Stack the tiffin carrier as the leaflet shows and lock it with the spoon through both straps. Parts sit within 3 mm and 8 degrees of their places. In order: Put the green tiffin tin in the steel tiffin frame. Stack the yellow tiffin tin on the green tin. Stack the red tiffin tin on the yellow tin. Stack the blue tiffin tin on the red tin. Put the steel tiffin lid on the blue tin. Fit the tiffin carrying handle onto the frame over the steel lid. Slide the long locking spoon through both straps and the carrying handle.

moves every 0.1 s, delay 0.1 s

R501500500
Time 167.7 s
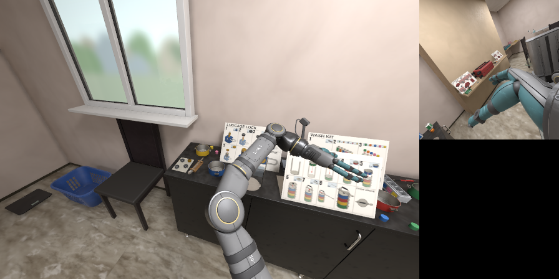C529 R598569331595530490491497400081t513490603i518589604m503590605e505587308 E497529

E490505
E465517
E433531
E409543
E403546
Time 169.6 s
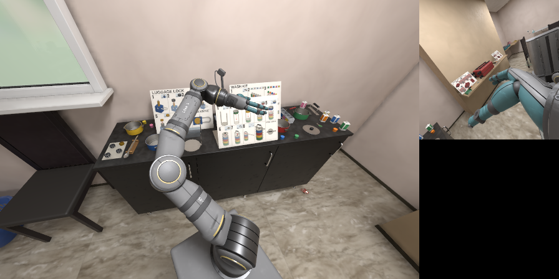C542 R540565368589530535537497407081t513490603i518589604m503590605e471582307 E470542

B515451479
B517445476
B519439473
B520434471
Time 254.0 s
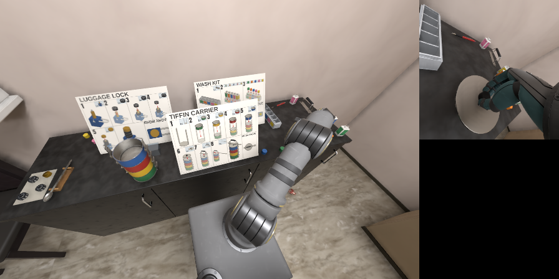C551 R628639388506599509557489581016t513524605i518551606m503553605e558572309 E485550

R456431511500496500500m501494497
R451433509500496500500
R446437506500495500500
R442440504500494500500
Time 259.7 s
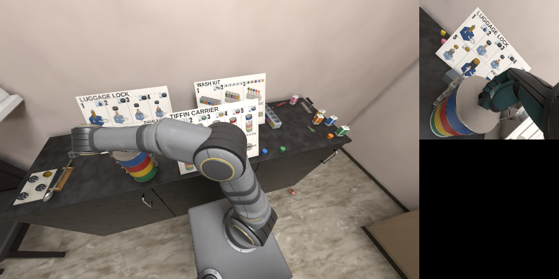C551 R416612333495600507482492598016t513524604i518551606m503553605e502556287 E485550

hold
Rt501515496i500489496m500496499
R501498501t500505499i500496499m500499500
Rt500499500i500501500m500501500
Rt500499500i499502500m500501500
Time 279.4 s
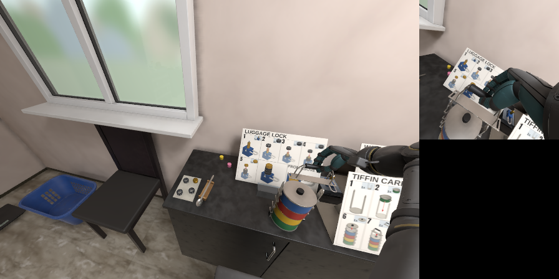C535 R583584329472594520524486596011t513527604i517550605m504550605e531555246 E513535

B499512500
B500507500
hold
hold
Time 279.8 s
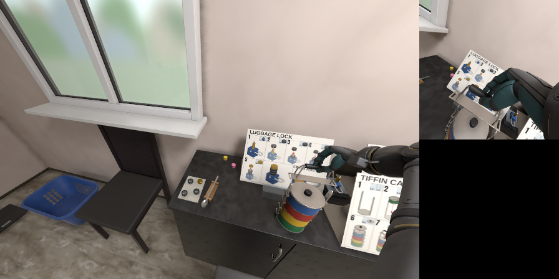C535 R583584329472594520524486596011t513526604i517550605m503549605e532555246 E513535

hold
hold
hold
Rt501513496i500492497
hold
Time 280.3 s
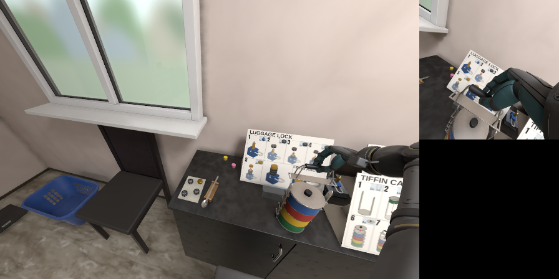C535 R583584329472594520524486596011t513526604i517550605m503549605e532555246 E513535

hold
Ri500492497
Ri500493497
hold
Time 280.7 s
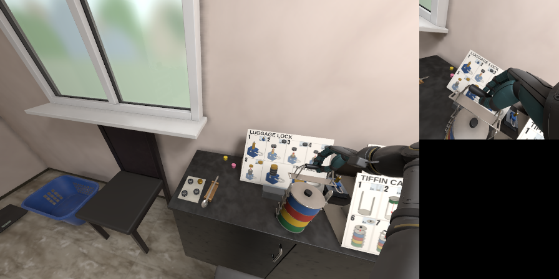C535 R583584329472594520524486596011t513526604i518550605m503549605e532555246 E513535

hold
hold
hold
R507508500
R513516500
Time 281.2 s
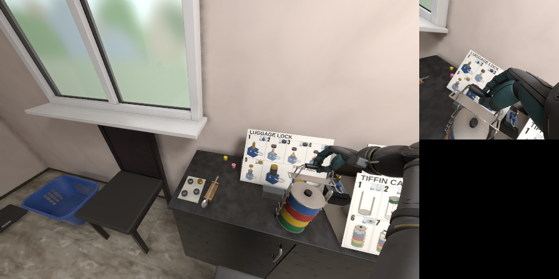C535 R583584329472594520524486596011t513526604i518550605m503549605e532555246 E513535

R516521501
R515519501500499499500
R509512501
hold
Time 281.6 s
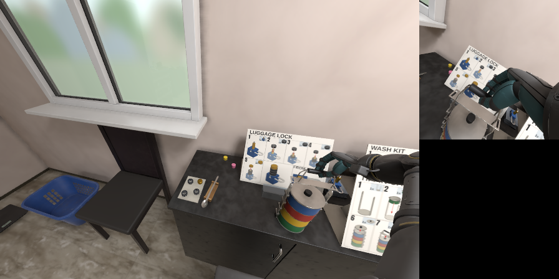C535 R588591328472594520523486596011t513526604i518550605m503549605e535555247 E513535

hold
R501500500
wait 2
R501502501
R501504501
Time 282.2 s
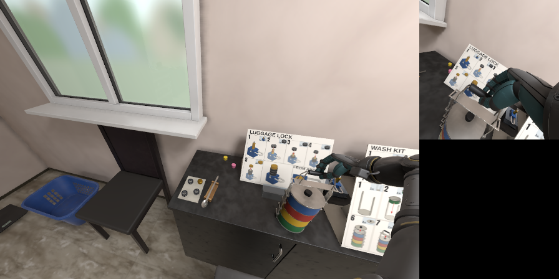C535 R589592328472594520523486596011t513526604i518550605m503549605e535555247 E513535

R501506501
R501507501
R501507501
R501507501
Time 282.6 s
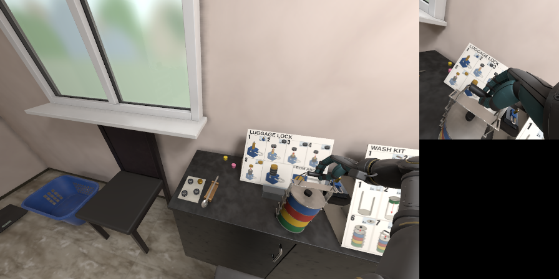C535 R589594329472594520523486596011t513526604i518550605m503549605e535555248 E513535

R501507500
R501507500
R500507500
R500507501
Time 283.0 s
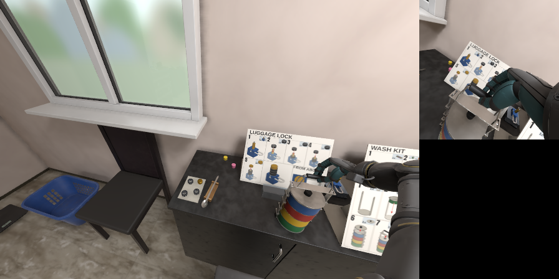C535 R589597328472594520523486596011t513526604i518550605m503549605e535555248 E513535

R500507501
R501506501
R501506500
R501507500
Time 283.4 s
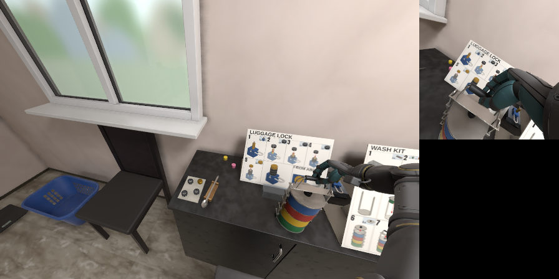C535 R589599329472594520523486596011t513526604i518550605m503549605e536555248 E513535

R500507500
R500507501
R500506501
R501505501
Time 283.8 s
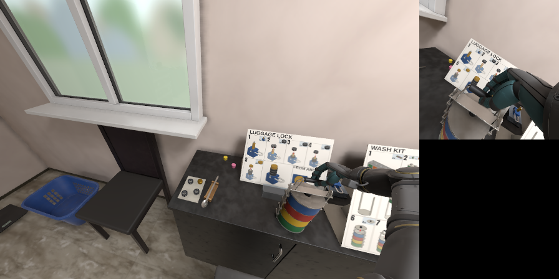C535 R589601329472594520523486596011t513526604i518550605m503549605e536555248 E513535

hold
R501501500
hold
hold
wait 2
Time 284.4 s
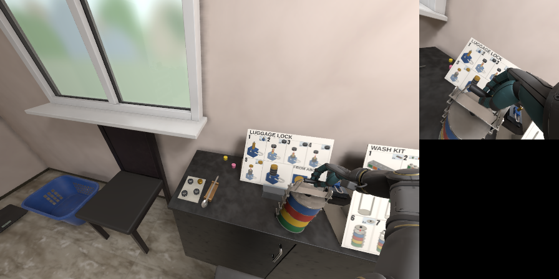C535 R589602328472594520523486596011t513526604i518550605m503549605e536555248 E513535

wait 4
R501499501t501509497i500495498m500496498
Rt500503500i500499500m500499500
Rt500499500i500501500m500501500
Rt500499500i500501500m500502500
Rt500498500i500502500m500502500
Rt500498500i500503500m500502500
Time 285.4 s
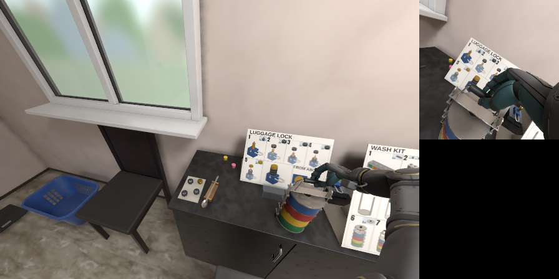C535 R589602329472594520523486596015t513524605i518552605m503551605e536555248 E513535

Rt500494500i500506500m500508500
Rt500491500i500510500m500512500
R500493500
R500480500
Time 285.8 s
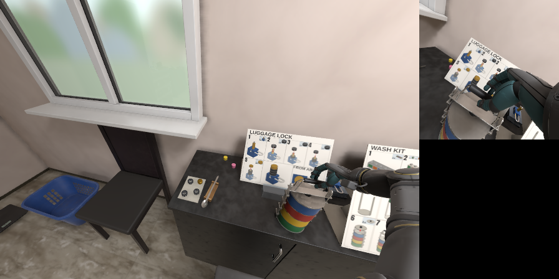C535 R589602329472594520523486596030t513518605i518559605m503560605e536555248 E513535

R500469500
R501466501
R501473501500500501500i500501501
R501485501
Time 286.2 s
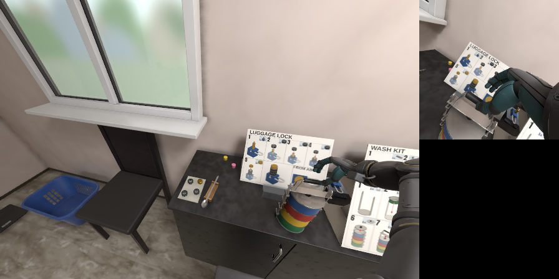C535 R589592328473594520523486596036t513515605i518563605m503564605e536555247 E513535

hold
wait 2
Rt499500500i499501500m500499500
Rt499494501i498508501m501491496
Rt499485501i497517501m501479483
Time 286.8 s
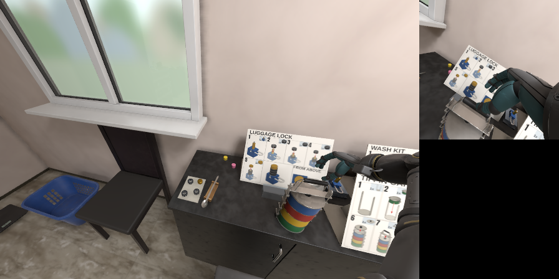C535 R589590328472594520523486596037t513514605i518564606m503563605e536555248 E513535

Rt500479499i496521498m502475466
Rt501481498i497517497m501483467
hold
Rm500498491
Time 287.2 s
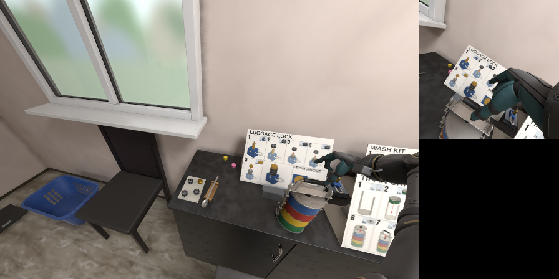C535 R589590329472594520523486596056t513493604i514585605m505537571e536555248 E513535

Rt500498499m500499495
Rm500500496
Rm500501497
R500499500
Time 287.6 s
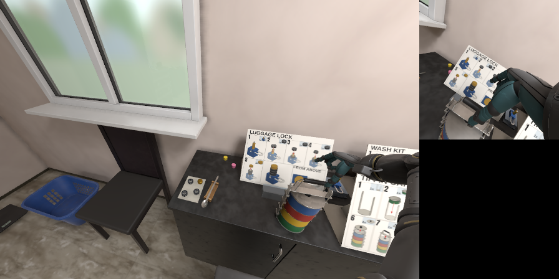C535 R589590329472594520523486596060t513490603i513587604m505537563e536555248 E513535

R500495500e499496500
R500487500e499488500
R501478501e500479501
R501471501e500474500
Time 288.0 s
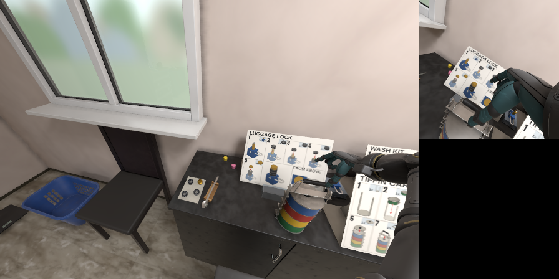C535 R589589328472594520523486596060t513490603i513588604m505537563e536555248 E513535

R501469501e501473500
R501471501e500474500
R501473501e500474500
R501478501e500474500
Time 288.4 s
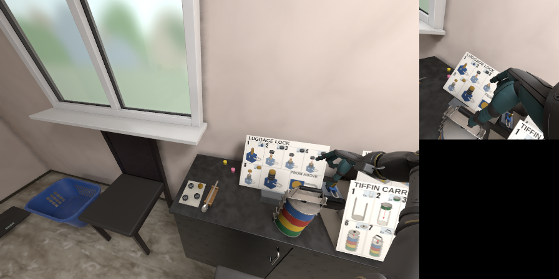C535 R589588329472594520523486596060t513490603i513588604m505537563e536555248 E513535

R500486500e499480499
hold
hold
R501500501
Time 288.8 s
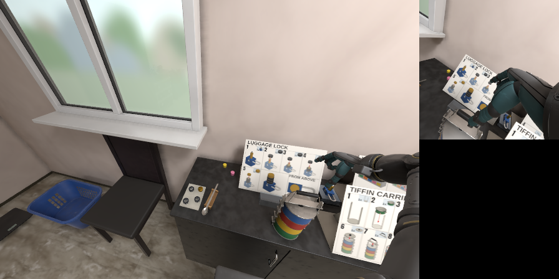C535 R589590328472594520523486596060t513490603i513588604m505537563e536555248 E513535

hold
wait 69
R501505516497502500500t500505502i500498501
R501512532495504500500t500510499i499493500
R495523551491508501500t500514494i499488494
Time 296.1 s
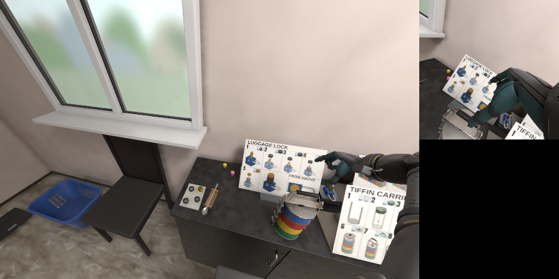C535 R589590331472594519524488596058t513492604i513586605m505537563e538554250 E513535

R487530560488512501500t500513489i500487489
R472536560486517501500t500511488i500489487
R459539554486520501500t500510492i500491492
R446540542487523501500t500506498i500496500m500500499
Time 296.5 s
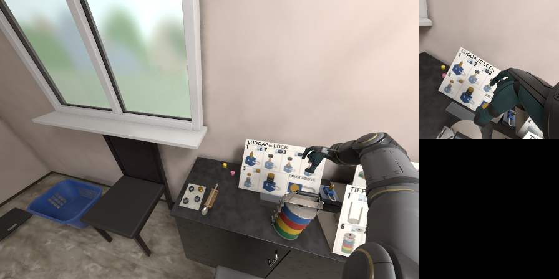C535 R584601350472596509538503592032t513508593i513569594m505537563e545555257 E513535

R437539530488525501500t500498499i500501499
R432538519490525500500t500502499i500498499
R430538511491525499500t500508497i501492495m500500499
R430538504493525499500t500499499i500501499m500500501
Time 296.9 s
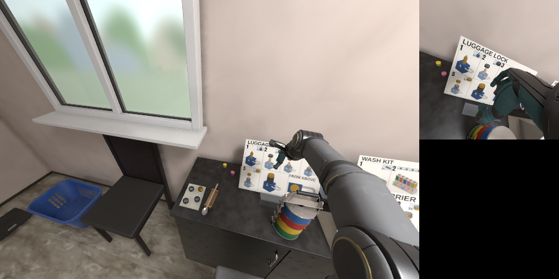C535 R562615360473596503562516576027t513512591i513566592m505537562e545556261 E513535

R430538499493525498500t500501500i500498500
R431538494495525498500t500498500i499502501
R431538491495525497500
R432539488496525496500i500501500
